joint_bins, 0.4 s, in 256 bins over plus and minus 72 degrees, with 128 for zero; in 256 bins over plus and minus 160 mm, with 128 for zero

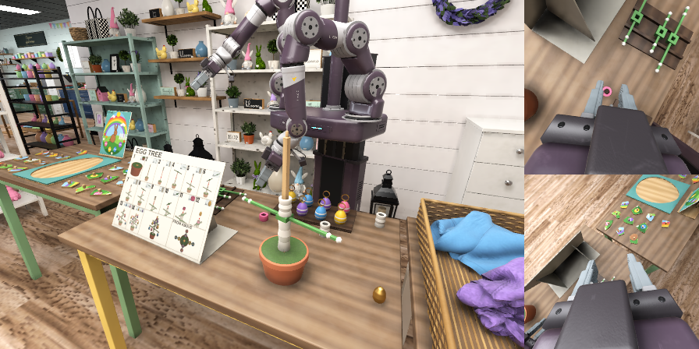R joints 48 -8 4 140 -84 -18 67, 354 -417 1224, 68 -31 -66, -41 -91 0, 56. L joints -23 32 38 116 -25 -37 -3, 367 1 919, 33 -41 -85, -76 -64 1, 30. Torso joints 803. Base. Camera 934 618 1269, -63 -68 -36, -73 68 -1

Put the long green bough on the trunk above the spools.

128 128 128 128 128 128 128 152 100 142 122 110 135 143 136 82 128 128 128 128
